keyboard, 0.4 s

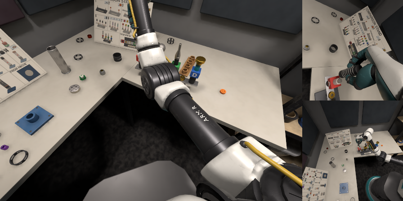R -57 258 584, 0 100 1, -47 -1 88, 17, tips 15 28 124, 24 59 125, 6 61 125, -10 43 56, -22 41 51. Base. Head -18 48. Camera 543, 3 81 59, 100 -3 0

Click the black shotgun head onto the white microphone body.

> f2 w4 x15 middle 0 0 -1 B -11 2 -1.5
